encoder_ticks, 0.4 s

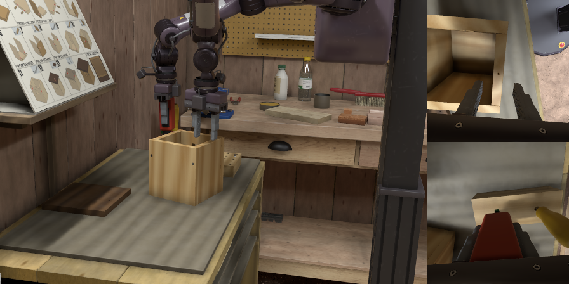R joints 86 13 -120 44 -65 19 -56, 621 -190 175, -2 -1 -100, 4 -100 1, 42. L joints 97 22 -121 105 -60 -1 64, 419 75 204, 0 -2 -100, -96 30 -1, 45. Torso joints 921. Base. Camera 19 1569 595, 24 -94 -26, -97 -25 2
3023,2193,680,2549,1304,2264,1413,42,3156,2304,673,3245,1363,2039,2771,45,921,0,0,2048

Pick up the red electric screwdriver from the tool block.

3109,2258,719,2678,1241,2240,1442,32,3156,2304,673,3247,1363,2039,2771,45,921,0,0,2048
